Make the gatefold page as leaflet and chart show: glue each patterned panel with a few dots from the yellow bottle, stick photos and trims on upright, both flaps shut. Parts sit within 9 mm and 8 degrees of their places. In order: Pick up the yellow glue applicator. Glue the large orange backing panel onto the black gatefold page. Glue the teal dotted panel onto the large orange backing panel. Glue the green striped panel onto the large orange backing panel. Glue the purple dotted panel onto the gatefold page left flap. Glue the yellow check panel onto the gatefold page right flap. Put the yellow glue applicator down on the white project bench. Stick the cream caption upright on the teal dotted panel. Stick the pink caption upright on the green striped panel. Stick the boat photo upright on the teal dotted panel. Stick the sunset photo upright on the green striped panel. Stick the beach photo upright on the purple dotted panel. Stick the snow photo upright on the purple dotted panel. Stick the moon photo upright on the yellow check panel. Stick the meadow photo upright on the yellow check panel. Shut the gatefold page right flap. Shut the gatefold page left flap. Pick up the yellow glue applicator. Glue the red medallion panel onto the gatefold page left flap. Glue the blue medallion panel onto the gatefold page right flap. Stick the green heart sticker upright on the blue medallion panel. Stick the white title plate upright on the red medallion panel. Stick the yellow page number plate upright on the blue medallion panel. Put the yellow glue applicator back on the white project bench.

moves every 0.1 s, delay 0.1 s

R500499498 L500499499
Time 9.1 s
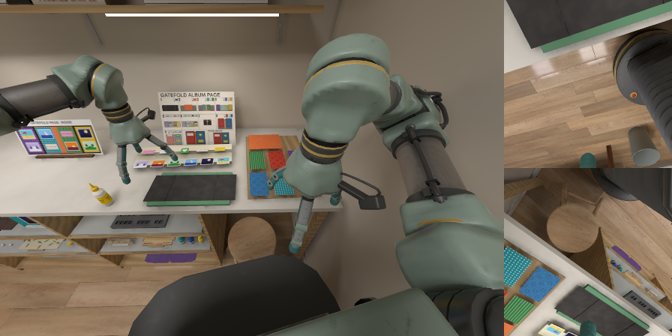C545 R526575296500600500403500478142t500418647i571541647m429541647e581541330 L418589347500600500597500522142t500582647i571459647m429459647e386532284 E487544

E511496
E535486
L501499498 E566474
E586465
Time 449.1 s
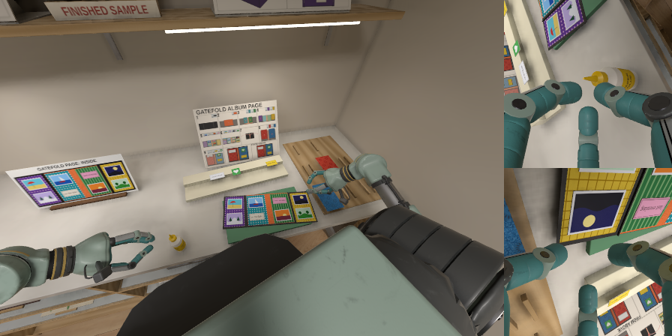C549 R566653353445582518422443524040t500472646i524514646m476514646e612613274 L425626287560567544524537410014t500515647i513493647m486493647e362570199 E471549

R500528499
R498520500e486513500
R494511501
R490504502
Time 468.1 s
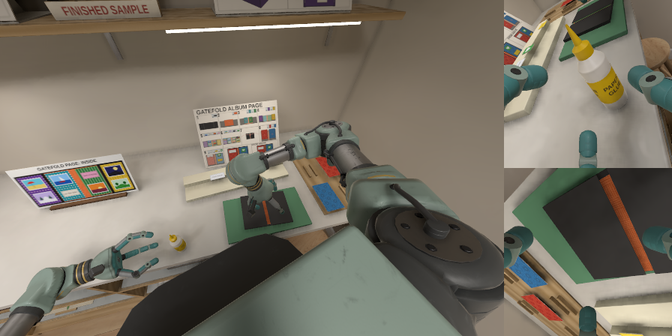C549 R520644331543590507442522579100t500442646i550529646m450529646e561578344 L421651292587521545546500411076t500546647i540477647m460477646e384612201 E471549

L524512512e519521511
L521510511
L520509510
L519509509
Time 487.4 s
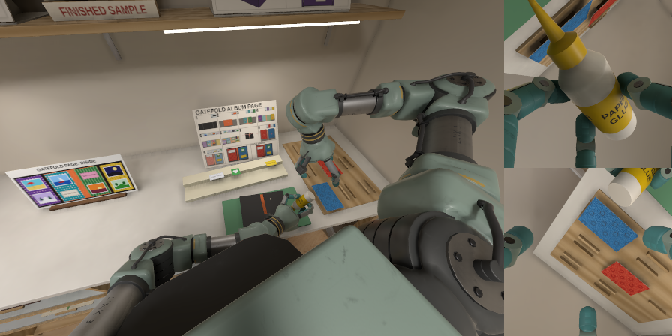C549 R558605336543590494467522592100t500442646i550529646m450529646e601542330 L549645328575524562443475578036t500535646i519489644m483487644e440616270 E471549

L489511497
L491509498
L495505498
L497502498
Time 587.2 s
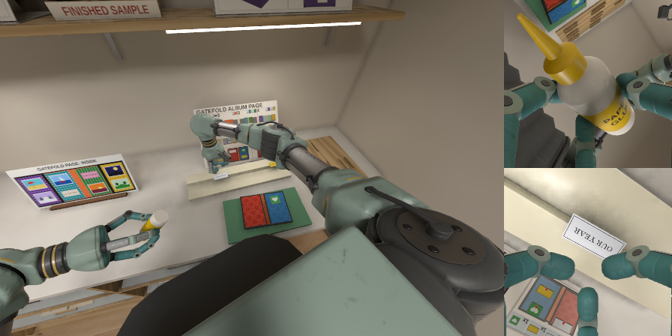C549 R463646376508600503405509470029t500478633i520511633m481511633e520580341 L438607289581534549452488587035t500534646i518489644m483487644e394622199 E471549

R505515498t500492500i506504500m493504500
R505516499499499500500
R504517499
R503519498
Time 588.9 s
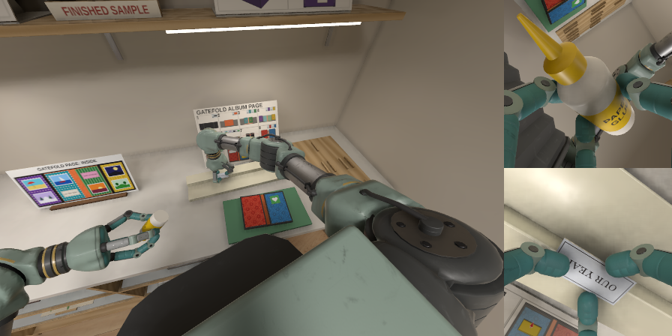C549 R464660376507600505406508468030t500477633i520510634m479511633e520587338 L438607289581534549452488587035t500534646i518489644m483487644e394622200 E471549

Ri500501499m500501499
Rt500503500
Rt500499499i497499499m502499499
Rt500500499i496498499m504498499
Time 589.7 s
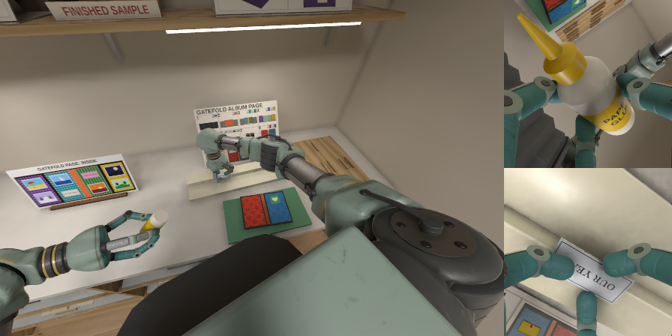C549 R464661376507600505406508468029t500479632i521510633m479511632e520587338 L438607289581534549452488587035t500534646i518489644m483487644e394622200 E471549

hold
hold
hold
hold
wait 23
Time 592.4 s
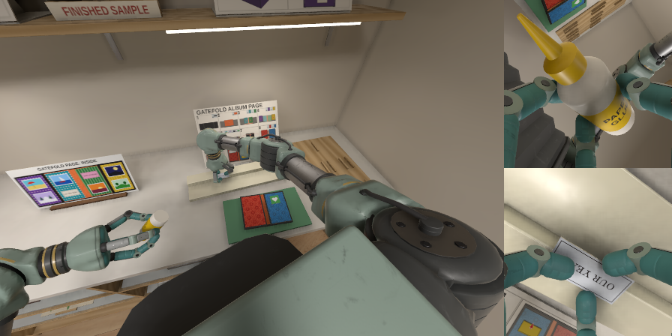C549 R464661376507600505406508468029t500479632i521509633m479510632e520587338 L438607289581534549452488587035t500534646i518489644m483487644e394622200 E471549

hold
hold
hold
hold
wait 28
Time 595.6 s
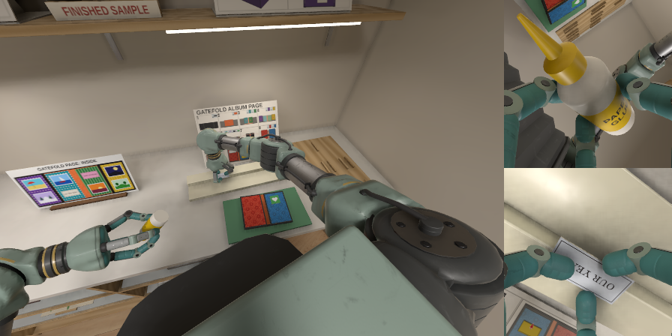C549 R465661376507600505406508468029t500479632i521509633m479510632e520587338 L438607289581534549452488587035t500534646i518489644m483487644e394622200 E471549

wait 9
R501497499
R501495499
R501492499
R502490499
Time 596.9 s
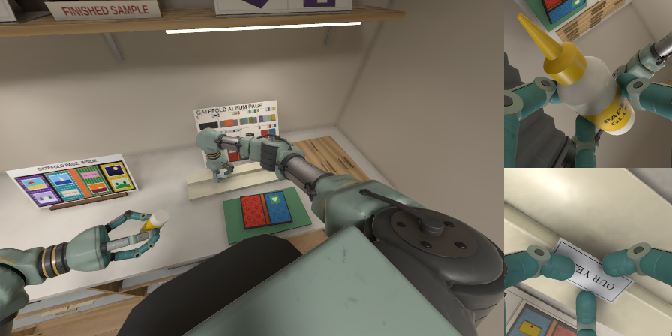C549 R464660376507600505406509468029t500479632i521509632m479510633e520587338 L438607289581534548452488587035t500534646i518489644m483487644e394622200 E471549

R502487499
R502486499
R501483499e499489505
R501481499
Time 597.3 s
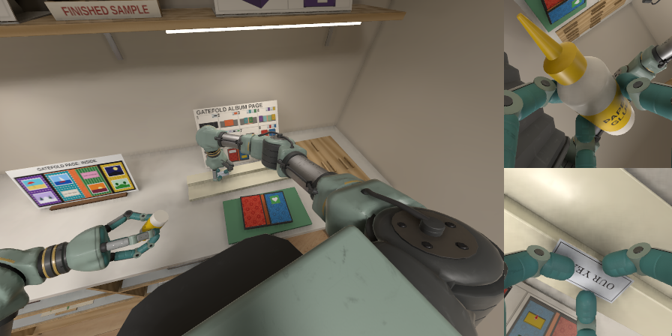C549 R465656376507600505406509468029t500479632i521509632m479510633e522585339 L438607289581534549452488587035t500534646i518489644m483487644e394622199 E471549

R501478499
R501478499
R501480499
R502483499
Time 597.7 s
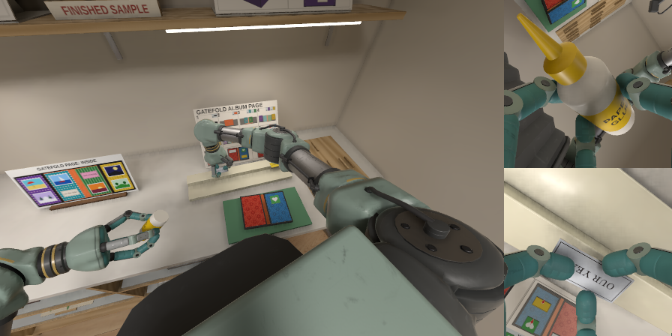C549 R464649376507600505406509468029t500479632i521509632m479510633e523580341 L438607289581534548452488587035t500534646i518489644m483487644e394622199 E471549

R502489499
hold
hold
hold
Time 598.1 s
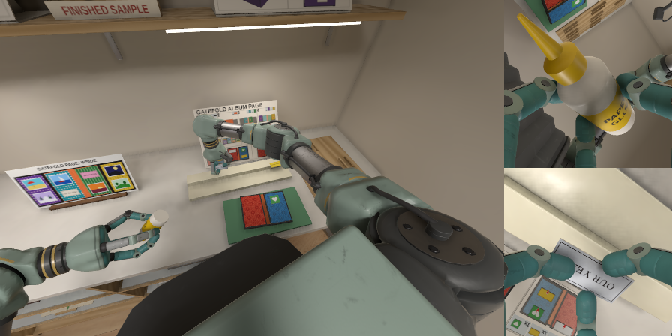C549 R465646376507600505406509468029t500479632i521509632m479510633e524579342 L438607289581534548452488587035t500534646i518489644m483487644e394622200 E471549

hold
R506488494
R513477488500501500500
R527474476500503500500
R541482464500504500500
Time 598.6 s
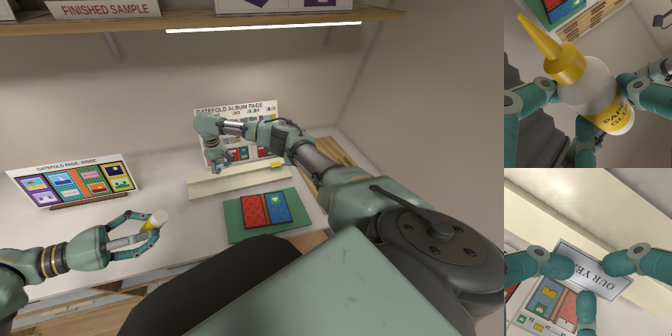C549 R468640372507600505405509469029t500479632i521509632m479510633e531576344 L438607289581534548452488587035t500534646i518489644m483487644e394622199 E471549

R551493455500505500500
R554501452499505500500
R553509452499506500500
R551517454499505499500
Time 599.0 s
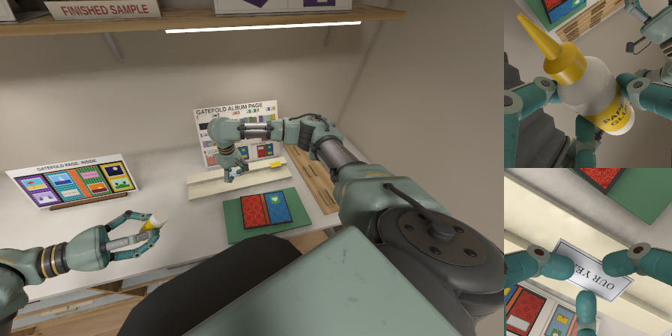C549 R486639356507600505403508475029t500479632i521509632m479510633e552575346 L438607289581534548452488587035t500534646i518489644m483487644e393622200 E471549

R544527460499505499500
R535533467
R522534479499502500500
R511530489
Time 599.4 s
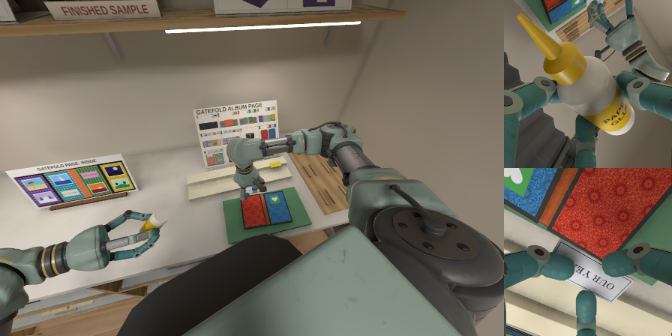C549 R500650344508600504402509480029t500479632i521509632m479510633e565581343 L438607289581534548452488587035t500534646i518489644m483487644e393622200 E471549

R504518496
R501508498
hold
hold
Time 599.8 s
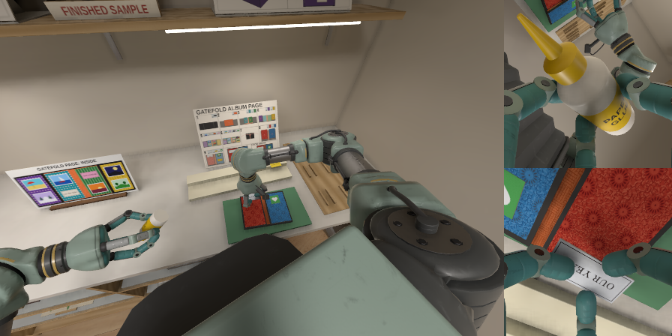C549 R501655343508600504402509480029t500479632i521509632m479510633e565584341 L438607289581534548452488587035t500534646i518489644m483487644e394622200 E471549

R501498499
hold
hold
R500498500
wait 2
R500499499
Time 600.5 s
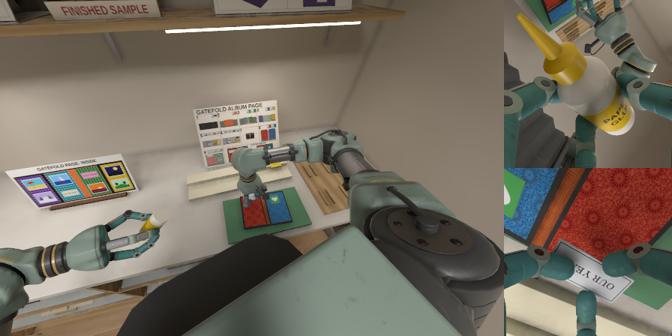C549 R501655343508600504402509480029t500479632i521509632m479510633e565584341 L438607289581534548452488587035t500534646i518489644m483487644e393622200 E471549

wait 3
R501510499
R501519499
R501523499500501500500
R500518499
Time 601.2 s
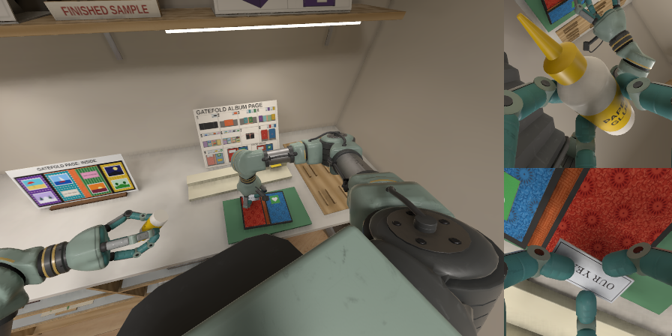C549 R501660343508600504402509480029t500479632i521509632m479510633e565588340 L438607289581534548452488587035t500534646i518489644m483487644e393622200 E471549

R500513499
R500510499500500501500e501510495
R501507499497500508500e514511491
R501504499495500514500
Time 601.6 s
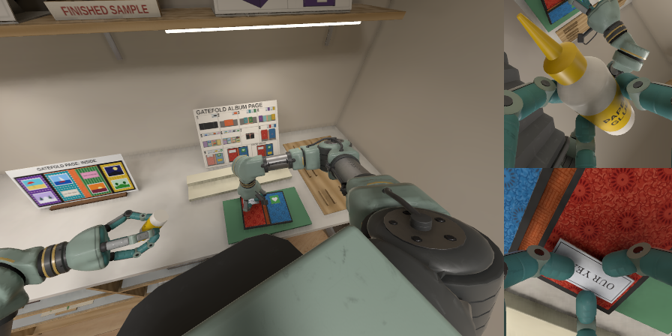C549 R500665343507600503402508481029t500479632i521509632m479510633e566591338 L438607289581534548452488587035t500534646i518489644m483487644e394622200 E471549

R502502500496500513500
R502502500
Rt500499501
hold
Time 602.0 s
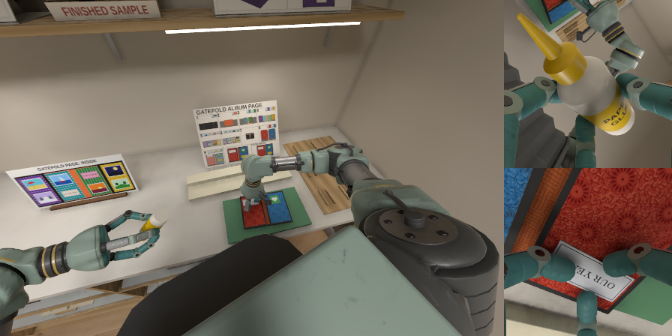C549 R500666343494600499402494481028t500480630i521510633m479511633e571593336 L437607289580534549452488587035t500534646i518489644m483487644e393622200 E471549

hold
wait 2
R500501499
R498501498t500496502i498501499m501501499
R497500498t500492503i503504500m497503500
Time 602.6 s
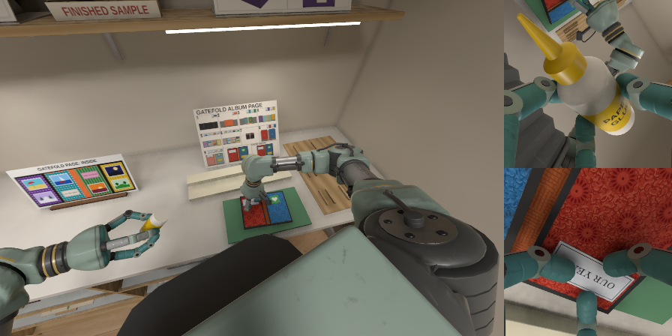C549 R500666343494600499402494481028t500480630i521510633m479511633e572593336 L438607289581534549452488587035t500534646i518489644m483487644e393622200 E471549

R496500498t500488504i507506500m494505500
R495499498t500488504i507507500m493506500
R496499498t500488504m493507500
Rt500491503i502502500m497503500
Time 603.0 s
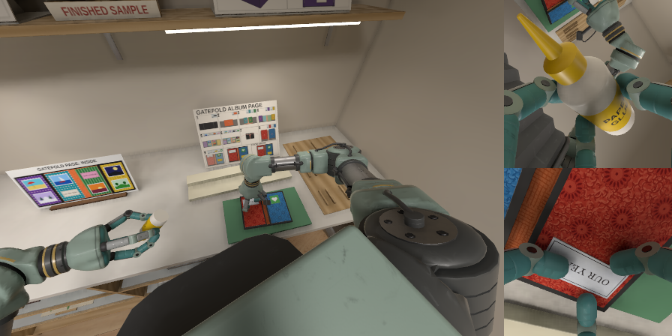C549 R498665343494600499402494481045t500471631i527516632m473516632e570593336 L438607289581534549452488587035t500534646i518489644m483487644e394622200 E471549

Rt500492503i501500500m499500500
hold
Rm501499500
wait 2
Rt500496503
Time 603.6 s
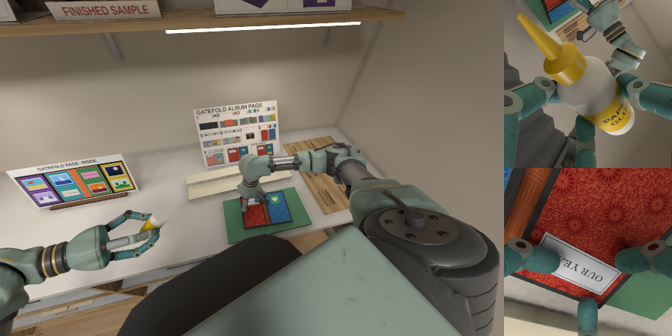C549 R498665343494600499402494481048t500467632i528516632m472516632e570593336 L438607289581534549452488587035t500534646i518489644m483487644e394622200 E471549

hold
hold
R502501499499500503500t500497503
R502501499499500505500
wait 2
R500498498t500497503
